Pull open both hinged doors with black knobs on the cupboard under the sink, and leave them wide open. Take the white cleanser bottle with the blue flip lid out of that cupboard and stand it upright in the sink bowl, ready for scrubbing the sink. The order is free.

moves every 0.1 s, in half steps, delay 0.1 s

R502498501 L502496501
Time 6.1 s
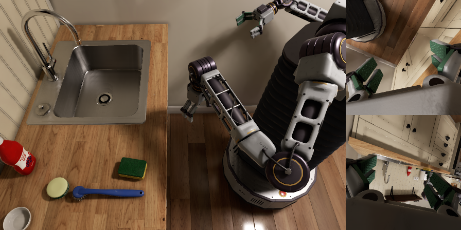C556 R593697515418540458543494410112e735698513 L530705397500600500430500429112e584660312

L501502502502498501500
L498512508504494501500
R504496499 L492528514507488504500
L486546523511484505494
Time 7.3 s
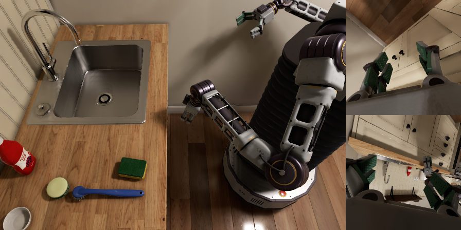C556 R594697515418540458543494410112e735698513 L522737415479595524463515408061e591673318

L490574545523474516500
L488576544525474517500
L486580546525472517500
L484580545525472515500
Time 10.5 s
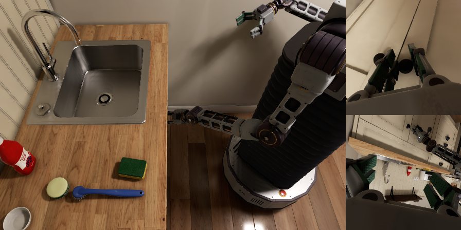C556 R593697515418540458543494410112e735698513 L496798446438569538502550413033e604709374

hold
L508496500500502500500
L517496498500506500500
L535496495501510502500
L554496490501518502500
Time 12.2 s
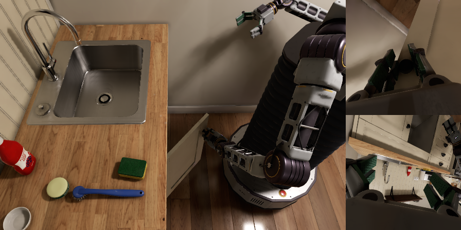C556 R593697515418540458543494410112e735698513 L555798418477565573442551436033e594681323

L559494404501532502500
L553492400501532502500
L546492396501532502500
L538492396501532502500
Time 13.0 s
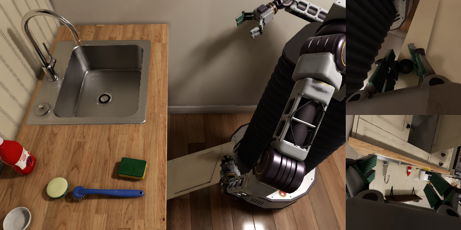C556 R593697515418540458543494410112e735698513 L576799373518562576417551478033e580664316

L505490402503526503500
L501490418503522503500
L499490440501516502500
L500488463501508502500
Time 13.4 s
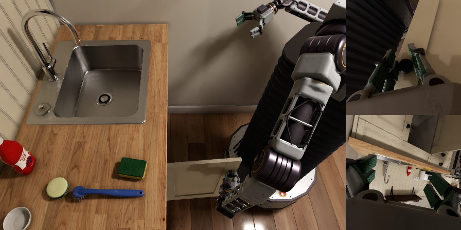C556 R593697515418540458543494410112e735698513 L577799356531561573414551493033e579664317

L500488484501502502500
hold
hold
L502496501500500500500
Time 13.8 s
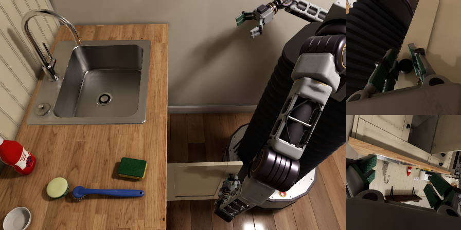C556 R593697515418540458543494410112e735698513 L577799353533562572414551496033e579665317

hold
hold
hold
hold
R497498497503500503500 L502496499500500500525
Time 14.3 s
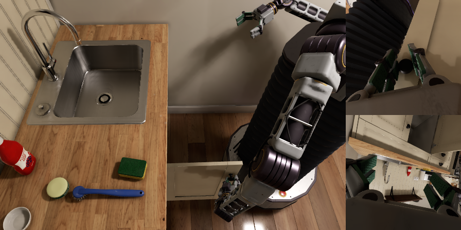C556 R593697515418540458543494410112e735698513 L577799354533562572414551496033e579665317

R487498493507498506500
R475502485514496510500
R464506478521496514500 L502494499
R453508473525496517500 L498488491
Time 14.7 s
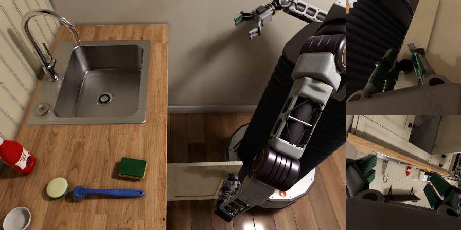C556 R589698513417538460545503411112e731699512 L577799353533562572414551496037e579665317

R446508471528494520494 L492478483501498502500
R442510468529494522500 L487468472501500502500
R442512470529494522483 L481458464499504502500
R444510471530496520500e455516482 L474450464497512503500
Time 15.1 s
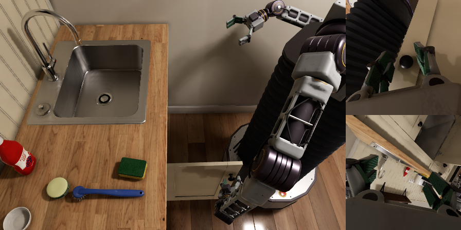C556 R578700507414534463546524415106e724702511 L575795350532561572414550496058e577661316

R444508471532496521484e455516482 L472444472495520505500
R442508468532494521500 L472440482494526507500
R442510470530494520484 L474438489494532509500
R442508470529496522500 L477438492493534513500
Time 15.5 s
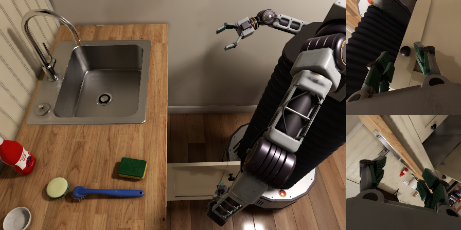C556 R564703500410528467544553427081e712705508 L569783344540566563412546508058e565644317

R442506468529496522485 L479438494492534514500
R442502468530496520500 L483438493494534515500
R442502468532496521495 L484438492495532517503
R440502468532496521500e443498497 L487440493496530522503
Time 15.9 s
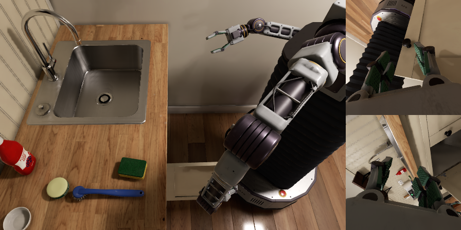C556 R552705494408522469537571440060e705706508 L565772343546573550411539525058e554630323

R440500468530496518500e442494499 L491442496498528524508
R440498468530496518500e439490505 L493444496499528527500
R441498466532496521500e437486510 L495448497499526527506
R443500466532496521500e436482514 L494452498501522529500
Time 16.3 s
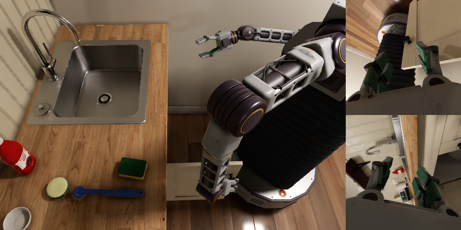C556 R538706487406515470527587459058e693704508 L562760341542583538413524543066e544613335

R445500467530496520500 L496456501500520531506
R453500473525498517500 L497466505501516527500
R464500480519500513500e450474524 L496476507501510521500e510468501
R470500480515500512500e452466533 L496482507501508519500e505476503
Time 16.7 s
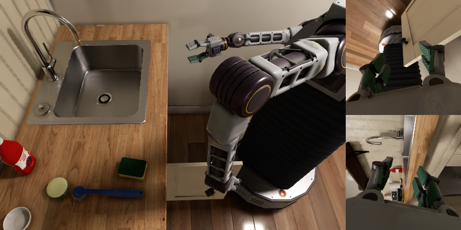C556 R525707480405507470513597481058e678698514 L560751342527591532418504556078e546598337

R472502482516498510500e444450549 L496482509499508518508e508478500
R471504484518500511500 L489482518500508523500e517474490
R473504487518500511500 L488482524499508527510e523474483
R479500484512498509500 L488484522498508524500e526478480
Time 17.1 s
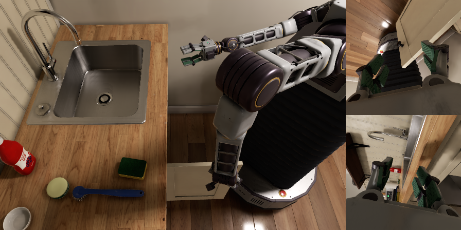C556 R518708476404503471505600493058e667689522 L558748344514594531421492561088e550592335

R490496491507498506500 L491490518497506518500e522488481
R499500498503500503500 L491494518499504512500
R499496498 L492494516499502512500
R499498498502500501500 L492494516499502512500e523498475
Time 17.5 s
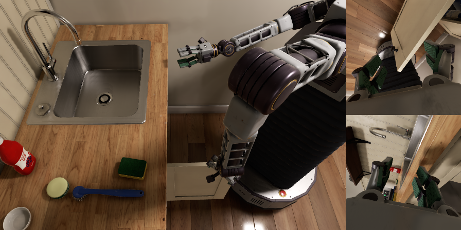C556 R516709475404500471501600498058e663686523 L555746348504596529425484564095e555590330

R499496496504500501500 L492494516499502512500e526502474
L494494515497504510511
R501496498 L494496513498502508500
R502496499499500502500 L494496509498502508500
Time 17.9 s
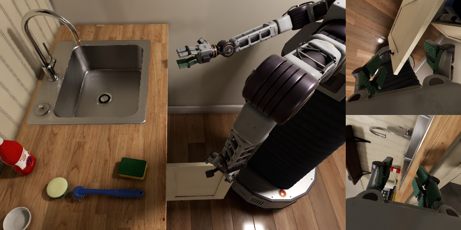C556 R515709474404500470500600500058e663686522 L554745351497596528427479566096e560590326

R502496499 L497498510498502506500
L499498512499500504500
L499498512497500503500
L497496510497502505500
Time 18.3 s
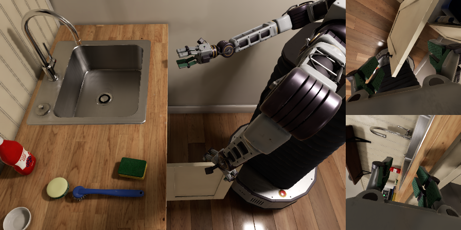C556 R515709474404500470500600500058e662685523 L552745353494596526429477567106e568592318

L497496510498502506500
L497498512e534524472
L498500514499500504500e526524478
L496498514e519518484
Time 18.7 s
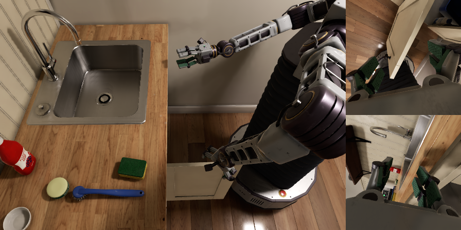C556 R515709474404500470500600500058e662685523 L551745355491596525430476567106e579597309

L497498512499502504500e513514489
L497496510498502506500e510516492
L497496510498500506500
L496496509497500505500
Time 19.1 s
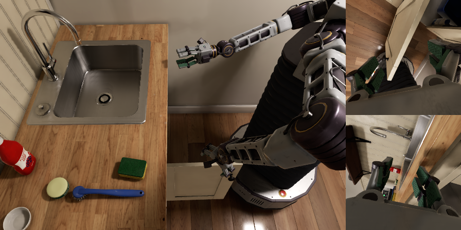C556 R515709474404500470500600500058e662685523 L550745358488596524432474568106e583600307

L496498509
L494498513498502506506e501514496
L484498531495504511500e502530492
L472498553490506516500e491544494
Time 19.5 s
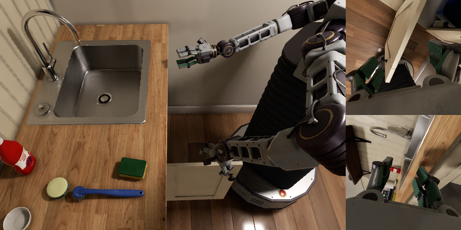C556 R515709474404500470500600500058e662685523 L548745360485596523433473569106e584602306

L460498564487506519500e470550503
L454500573484506521500e449556513
L444498587479508523500e427564526
L444498589477510523500
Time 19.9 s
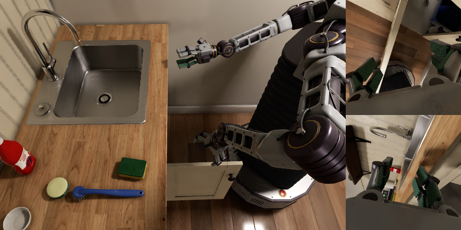C556 R515709474404500470500600500058e662685523 L538746375472595514441472575112e575615307

L444496587476512521500
L446494585475512516500
L448492586473512516500
L450492586473514516500
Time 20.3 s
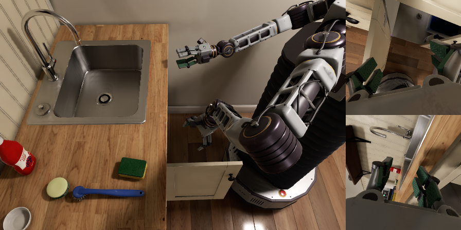C556 R514709474404500470500600500058e662685523 L528746391461592501450478583112e560624317

L450490586471514515500
L452488580472514513500
L458488574474514512500
L469488556481512509500
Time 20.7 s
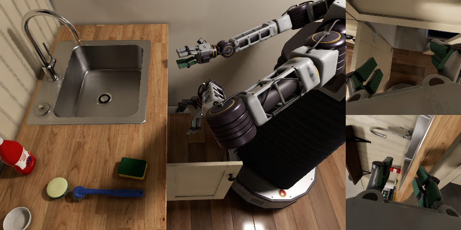C556 R514709475404500471500600500058e662685522 L515744411451586486461493592112e541635341

L482490539488508507500
L493494519493504504500
L498496508
hold
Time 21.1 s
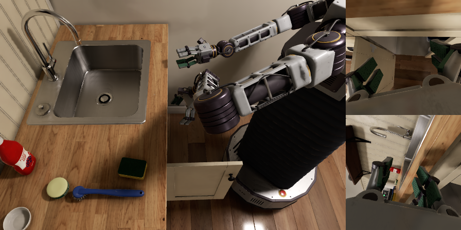C556 R515709475404500470500600500058e662685522 L512743418446582481466500594112e537637347

hold
hold
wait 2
R506494500 L505494497
hold
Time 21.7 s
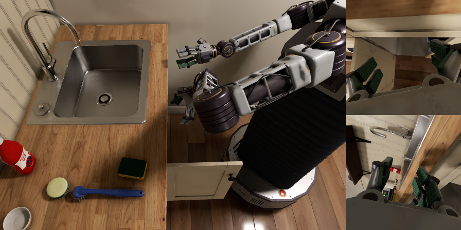C556 R515709474404500470500600500058e662685522 L511743418446582481466500594112e537637347

hold
hold
hold
R502498499 L502500501
R502504499e494506500 L504506501e498512506
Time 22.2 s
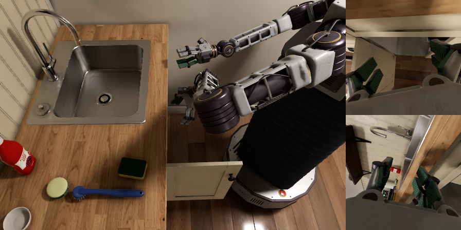C556 R515709475404500470500600500058e663686523 L511743418446582481466500594112e538637347

R504514499e496516501 L504514501e499522504
R504522499e496526501 L502522499e499530502
R504526501e496530501 L502526499e499534502
R502534501e494536500 L502534499e499542504
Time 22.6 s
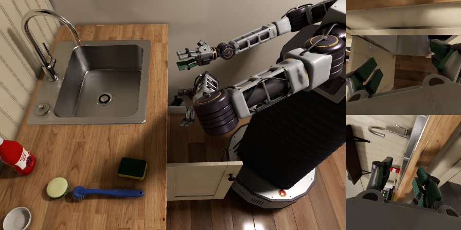C556 R515714474404500470500600500058e662691523 L512748418446582481466500594112e537642347

R502542499e494540500 L502542501e499548504
R502546499e491540502 L502548501e498550508
R504552501e491538502 L502552501e497552510
R504544501e494538500 L502544501e498548506
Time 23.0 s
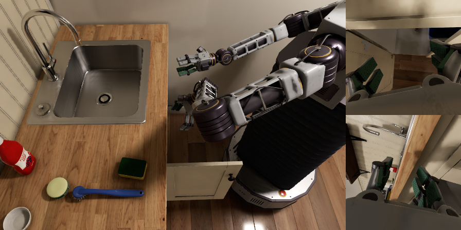C556 R515725474404500470500600500058e662700523 L511759418446582481466500594112e537653348

R502536499e496538501 L502536501e499544504
R502538499e494540500 L504538499e499544504
R504540499e496542501 L504540499e499548504
R504540501e496542499 L502540501e499548502
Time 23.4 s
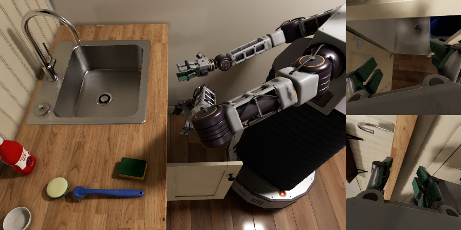C556 R515734474404500470500600500058e662709523 L512769418446582481466500594112e537662348

R502540501e496538501 L500540500e499546504
R502540499e494538500 L502540499e498544506
R502536499e496540499 L502538501e499544504
R504538501e496540499 L502540499e499546504
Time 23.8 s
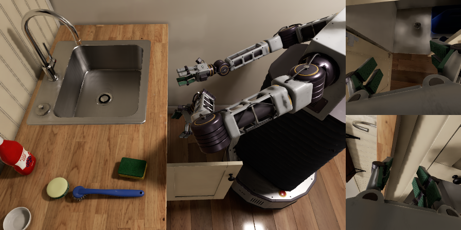C556 R515744474404500470500600500058e662719523 L512778418446582481466500594112e537671348

R504538501e496538501 L502538499e499544504
R502538501e496538501 L502536501e499542504
R502538499e494538500 L502538501e499544504
R502536499e496538501 L502538501e499544504
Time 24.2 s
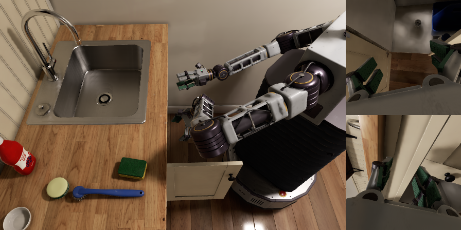C556 R515752475404500470500600500058e662725523 L512786418446582481466500594112e537678348

R504540499e496540501 L502540499e499546504
R504538501e496542499 L502538501e499546502
R502540501e496540499 L502540499e499546504
R502538499e494540498 L502538501e499544504
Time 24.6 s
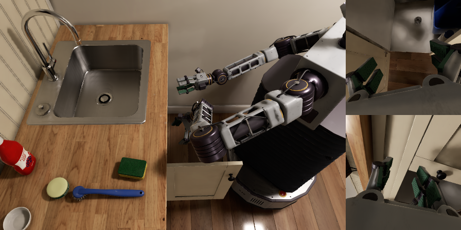C556 R515762475404500470500600500058e662737523 L512796418446582481466500594112e537690348

R502538499e496538501 L502538501e499544504
R502540499e496538501 L502540501e499546504
R502540501e496540501 L502542499e499546504
R502540499e496542499 L502540501e499546504
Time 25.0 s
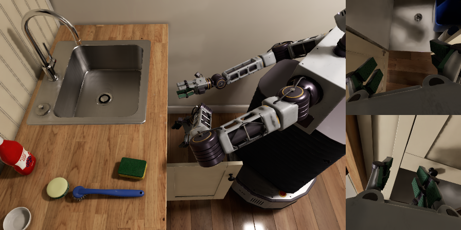C556 R515770474404500470500600500058e662743523 L512804418446582481466500594112e537696348

R502538501e498542499 L502536501e499544504
R504538499e498540501 L502538499e499544504
R504540499e496540501 L502540499e499546504
R502538501e496540499 L502540501e499546504
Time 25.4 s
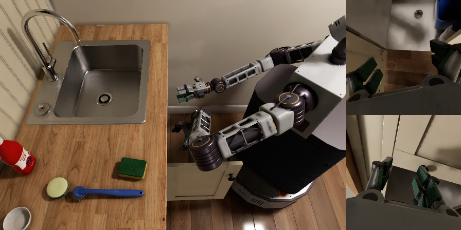C556 R515779474404500470500600500058e662753523 L512813418446582481466500594112e537706348

R502538501e496540499 L500538500e499544504
R502538499e496538501 L500540500e499544504
R502540499e496540501 L502540501e499546504
R502536501e498542499 L502536501e499544502
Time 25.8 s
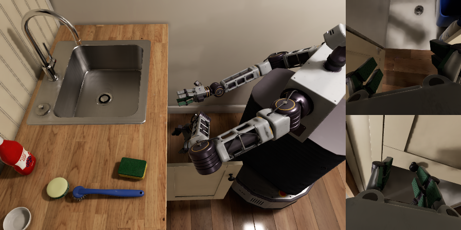C556 R515790474404500470500600500058e662764523 L512824418446582481466500594112e537717348

R502530501e501544498 L502530499e501542498
R502522501e501538498 L502522499e501534498
R502512499e498524499 L502514501e500524500
R502504499 L500506500
